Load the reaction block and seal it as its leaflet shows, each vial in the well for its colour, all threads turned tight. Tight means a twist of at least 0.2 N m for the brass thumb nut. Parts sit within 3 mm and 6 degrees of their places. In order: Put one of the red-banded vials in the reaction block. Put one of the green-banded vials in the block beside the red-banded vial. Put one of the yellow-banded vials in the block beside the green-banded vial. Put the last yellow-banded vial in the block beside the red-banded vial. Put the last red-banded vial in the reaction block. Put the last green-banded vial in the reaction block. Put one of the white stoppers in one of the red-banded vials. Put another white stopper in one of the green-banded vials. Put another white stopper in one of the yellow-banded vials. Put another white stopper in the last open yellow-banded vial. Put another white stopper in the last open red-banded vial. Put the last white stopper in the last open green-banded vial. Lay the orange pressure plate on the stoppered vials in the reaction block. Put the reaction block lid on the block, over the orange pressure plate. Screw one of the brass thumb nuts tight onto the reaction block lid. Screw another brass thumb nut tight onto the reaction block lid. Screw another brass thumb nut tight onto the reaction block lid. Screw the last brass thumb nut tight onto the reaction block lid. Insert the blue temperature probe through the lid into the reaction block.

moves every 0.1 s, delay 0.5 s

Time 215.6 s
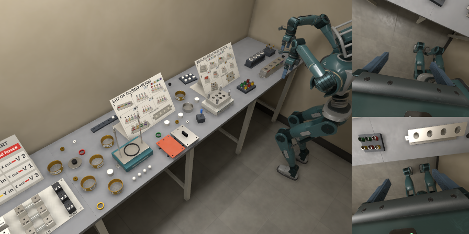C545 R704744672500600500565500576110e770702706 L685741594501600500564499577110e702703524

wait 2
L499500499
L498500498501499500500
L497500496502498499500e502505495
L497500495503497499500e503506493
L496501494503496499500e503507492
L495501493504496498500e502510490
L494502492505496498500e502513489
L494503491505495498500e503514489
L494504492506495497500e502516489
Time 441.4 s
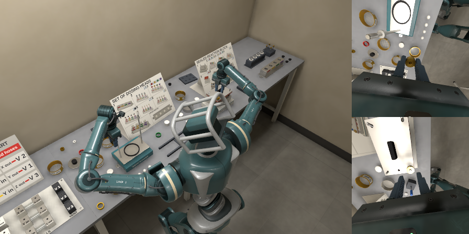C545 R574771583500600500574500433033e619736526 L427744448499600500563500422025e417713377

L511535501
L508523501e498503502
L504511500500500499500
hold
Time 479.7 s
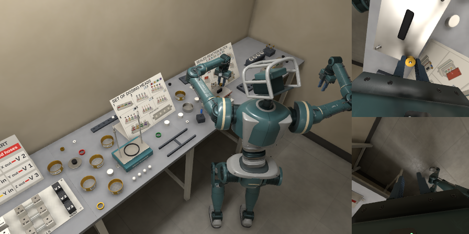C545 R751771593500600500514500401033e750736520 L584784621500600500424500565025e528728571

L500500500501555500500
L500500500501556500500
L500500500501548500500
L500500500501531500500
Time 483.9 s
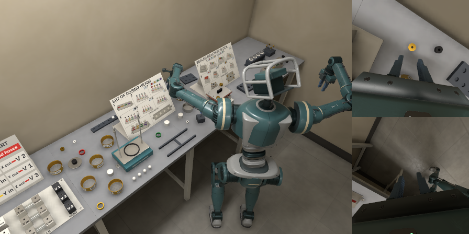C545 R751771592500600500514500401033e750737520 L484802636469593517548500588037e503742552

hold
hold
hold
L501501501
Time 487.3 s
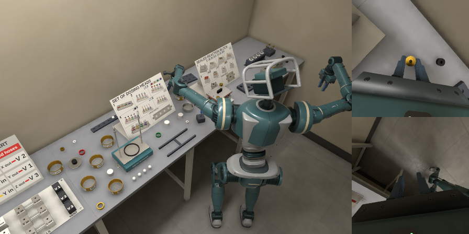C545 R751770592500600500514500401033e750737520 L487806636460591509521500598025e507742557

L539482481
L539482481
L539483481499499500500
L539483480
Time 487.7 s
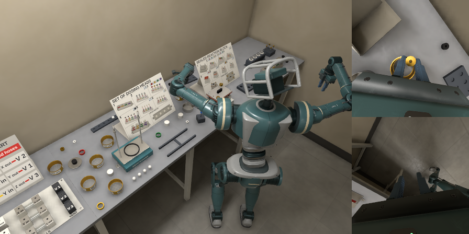C545 R751771592500600500514500401033e750737520 L503797626459591506515500599025e503737552

L539483480499499499500e508489507
L539483480500498499500e510487508
L539483479500497500500e512488510
L538484479499497500500e515481510
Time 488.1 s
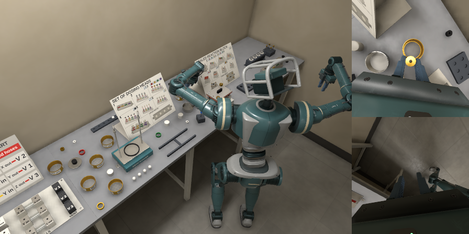C545 R751771592500600500514500401033e750737520 L519789618459591506514499599025e502734551

L538484479499496499500e519472509
L535486480499496500500e520471507
L528491485499496500500e519477507
L521496491500495499500e515486506
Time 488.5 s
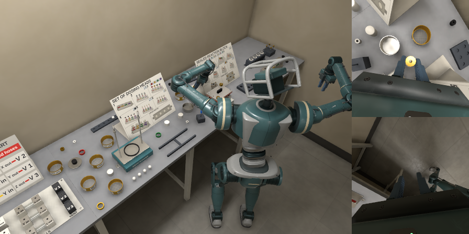C545 R751770592500600500514500401033e750736520 L536782609459591505512499599025e505730554

L511500496
hold
hold
hold
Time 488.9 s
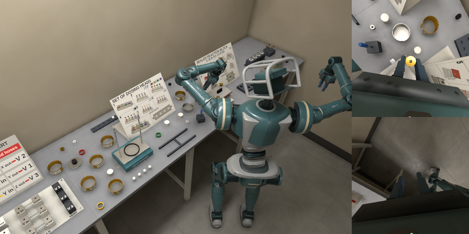C545 R751771592500600500514500401033e750737520 L552775600459591503506500600025e513719557

L502505501
L503509501
L502510500
L501508500499500500500
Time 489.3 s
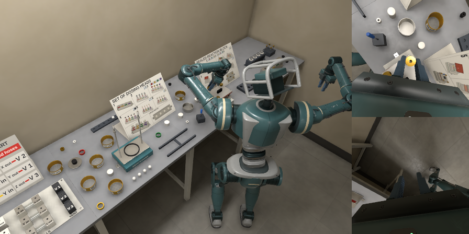C545 R751771592500600500514500401033e750737520 L558774598459591501502500600025e517716559

L500505500
hold
hold
hold
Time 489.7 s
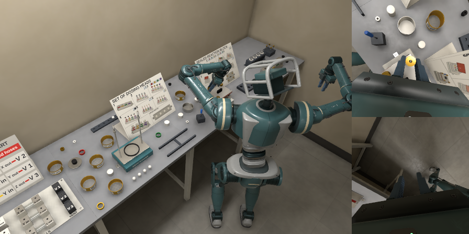C545 R751771592500600500514500401033e750737520 L559777598459591501502500600025e517717560

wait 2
L500502500
L500504499501500500500
L500506499
L500500500
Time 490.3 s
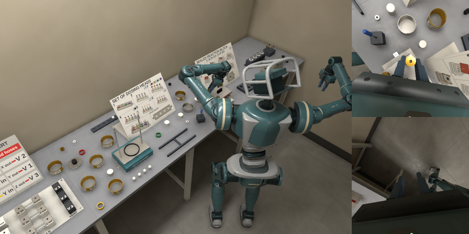C545 R751771592500600500514500401033e750737520 L559779598459591500502500600025e517718560

hold
hold
hold
hold
hold
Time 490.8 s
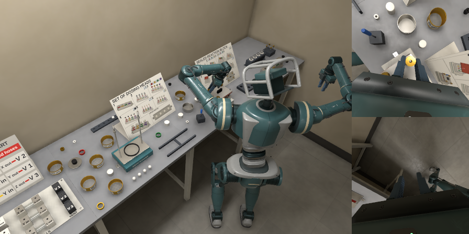C545 R752771592500600500514500401033e750737520 L559780598459591501502499600025e517718561

L498495500
L496490500
L496488500
L497490500
L498494500
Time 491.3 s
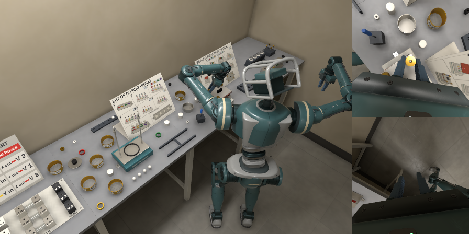C545 R751771592500600500514500401033e750737520 L559779598459591501502500600025e517718560

hold
hold
hold
L503504500499500501500
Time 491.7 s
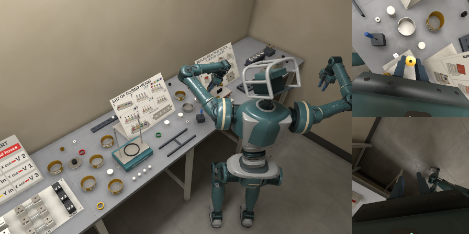C545 R751770592500600500514500401033e750737520 L558776598459591501502500600025e516717559

L506508500
L505509500
L502508500
L501505500
hold
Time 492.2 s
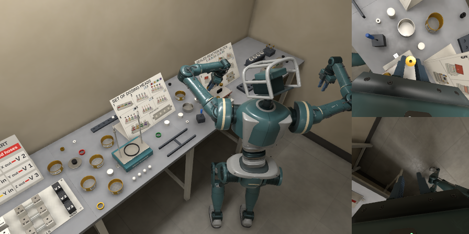C545 R751770592500600500514500401033e750737520 L557775598459591501502500600025e516717559

hold
hold
L500501500500500499500
L500503500
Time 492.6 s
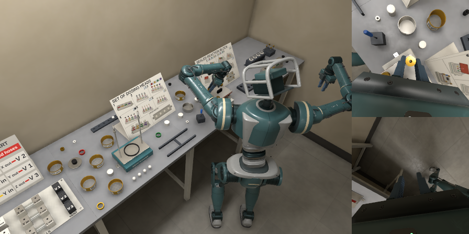C545 R751770592500600500514500401033e750737520 L559778598458591500502501600025e518718561

L500504500501500499500
L499505500
L499506500
L500506500
L500506499
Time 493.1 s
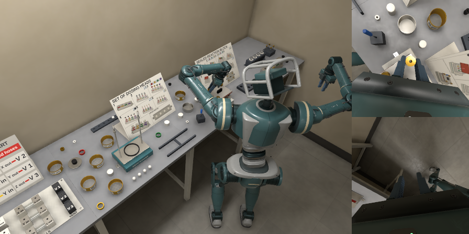C545 R751771592500600500514500401033e750737520 L559779598459591500502501600025e517718561

L500506499
L499505500
L500500500500500500500
hold
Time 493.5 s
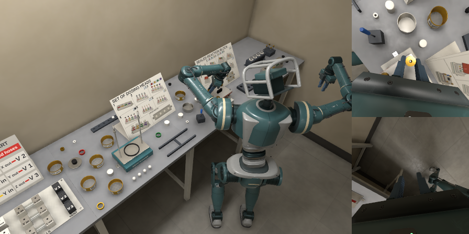C545 R752771592500600500514500401033e750737520 L559781598460592501502499600025e517719561

hold
hold
hold
hold
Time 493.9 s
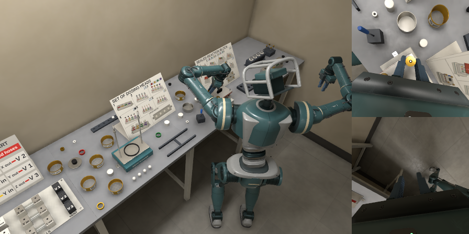C545 R752771592500600500514500401033e750737520 L559783598460592501502499600025e517720561

L499500500500500500510
L499500499499500500508
hold
L500500500
hold
L500500500500500496500
L500500500500500491500
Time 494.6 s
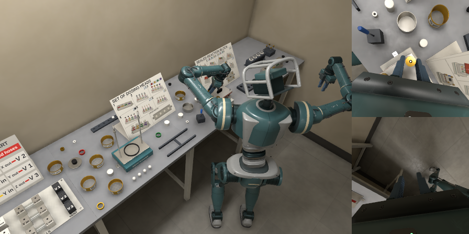C545 R751771592500600500514500401033e750737520 L559783598460592501502500600033e517720561

L500500500500500487500
L500500500500500484500
L500500500499499483500
L500500500499499483500
L500500500500500486500
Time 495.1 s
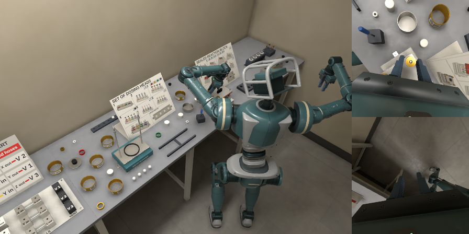C545 R752771592500600500514500401033e750737520 L559783598462592501502500600033e516720560

L500500500500500490500
L500500500499500495500
L500500500500500498500
hold
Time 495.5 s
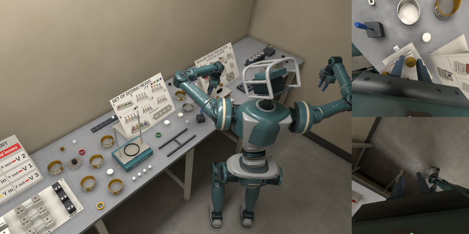C545 R751770592500600500514500401033e750737520 L559783598484599500502500600033e507724554

hold
L500500500499481500500
L500500500499462500500e501496500
L500500500500455500500
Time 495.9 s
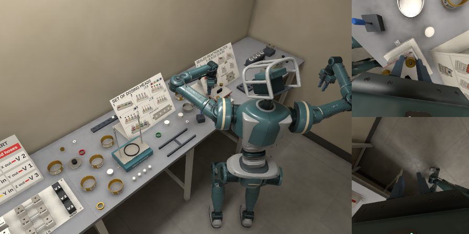C545 R751770592500600500514500401033e750737520 L559783598499600499501501600033e502728549

L500499500500455500500
L500500500500454500500
L500500500500454500500e501494499
L501500500500455500500
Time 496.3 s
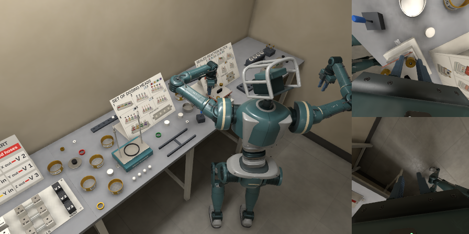C545 R751771592500600500514500401033e750737520 L559783598500600499490501599033e502728549

L500500500499457500486
L500500500499473500500
L500500500500491500500
hold
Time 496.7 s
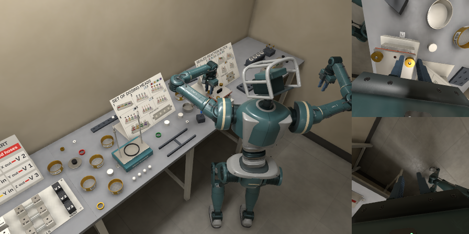C545 R751770592500600500514500401033e750737520 L559783598500600500429500571033e502727549

L498500501500504500500
L498500501500522500493
L498500501501542500500
L498500501501552500504e499501499
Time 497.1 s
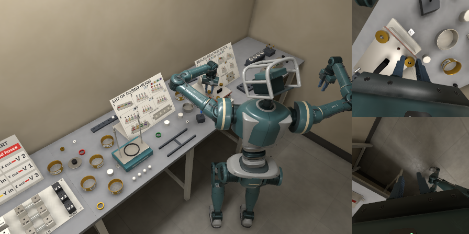C545 R752771592500600500514500401033e750737520 L560783598500600499402500521025e503725549

L499500501501554500500
L499500500501554501500
L499500500501554500500
L500500500500553500500e500503501
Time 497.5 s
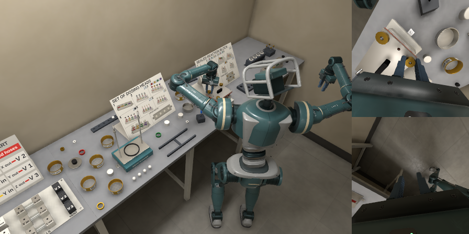C545 R752771592500600500514500401033e750737520 L559783598500600499406501533024e503725549

L500500500500553500500
L500500499500553500504
L500500499500553500500e500501500
L500500498500553500500
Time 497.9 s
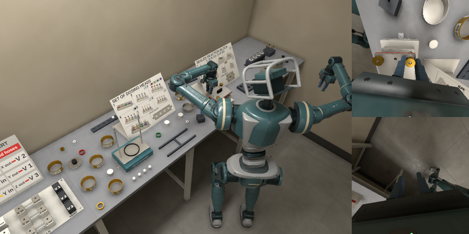C545 R751771592500600500514500401033e750737520 L559783598500600500457500590024e502727549

L500500498500554500500
L500500498500553500500
L499500497501553500500e499501499
L499500497501554500500
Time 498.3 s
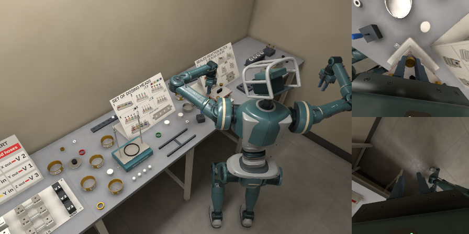C545 R751771593500600500514500401033e750737520 L559783598500600500535500594023e502729549

L498500497500554501500
L498500497499553501500
L497500497499549501500e499501499
L497500497500530501500
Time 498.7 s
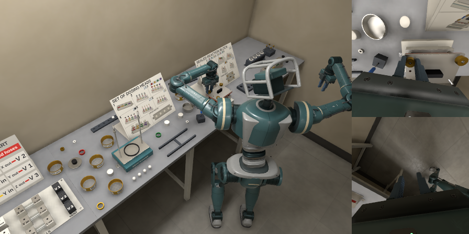C545 R752771593500600500514500401033e750737520 L559783599500600499591500541023e502730550

L496500497500511501500
hold
hold
L499500499500500500500
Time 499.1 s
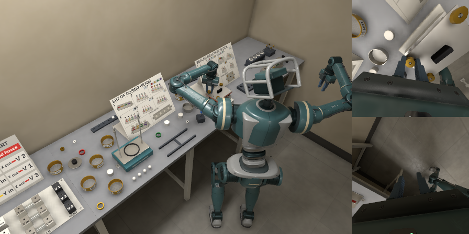C545 R752771593500600500514500401033e750737520 L560783599501600500592499462023e502731550

hold
hold
L499500499
L500500500500500500500
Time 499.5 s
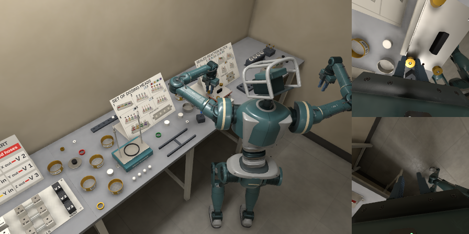C545 R752771593500600500514500401033e750737520 L560783599501600501578500438023e502731550

hold
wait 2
L500500500500500500510
hold
hold
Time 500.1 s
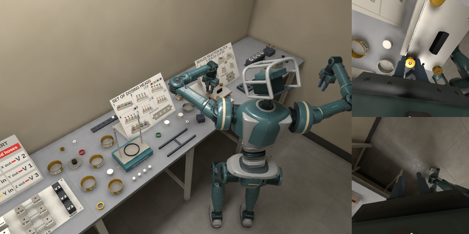C545 R751770592500600500514500401033e750737520 L560783599501600501578500437023e502731550

hold
hold
L499500499499483501500
L497500498498459501500
L497500498499446500500
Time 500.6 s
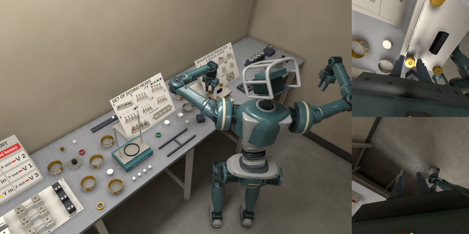C545 R751771592500600500514500401033e750737520 L560783599501600501578500437033e502731550

L498500499499442500500e500494498
L500500500499441500500
L500500500500441500500
L500500500500441500500
L500500500500441500500e500496499
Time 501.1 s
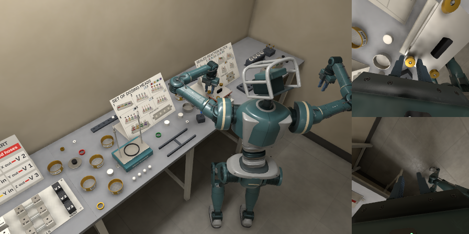C545 R751771592500600500514500401033e750737520 L560783598500600500593500462033e502731550

L500500500500441500500
L500500500500441500500
L500500500499441500500e501496500
L500500500499441500500
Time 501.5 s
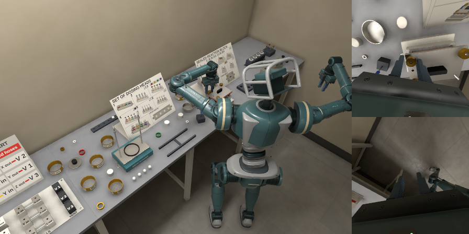C545 R752771592500600500514500401033e750737520 L559783598500600499588501547033e502729550

L500500500500441500500
L500500500500442500500e500497499
L500500500500441500500
L501500500500441500500e501494499
